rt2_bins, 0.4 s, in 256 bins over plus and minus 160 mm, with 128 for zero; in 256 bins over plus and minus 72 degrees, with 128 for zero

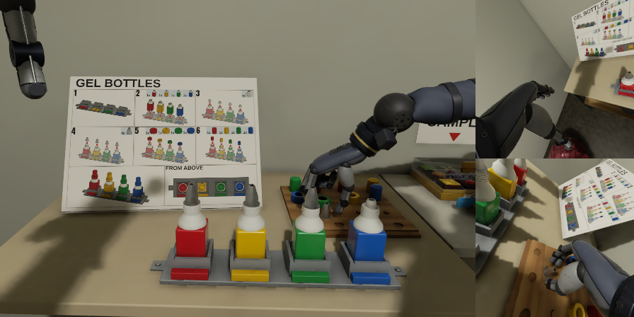R 507 -308 32, -1 0 -100, 91 41 -1, 32, tips 15 23 124, 24 71 126, 7 70 125, -10 40 66, -21 40 59. L 523 226 323, 0 0 -100, -100 0 0, 96, tips 15 12 123, 21 -106 124, 4 -106 125, -13 -107 122, -28 -104 102. Base. Camera 201 323 351, 62 -72 -31, -75 -66 2

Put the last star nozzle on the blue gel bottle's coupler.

0 128 128 123 128 128 128 168 128 128 128 128 128 128 128 128 128 128 128 128 128 128 128 128 128 128 128 128 128 0 128 128 128 128 128 128 128 128 128 128 128 128 128 128 128 128 128 128
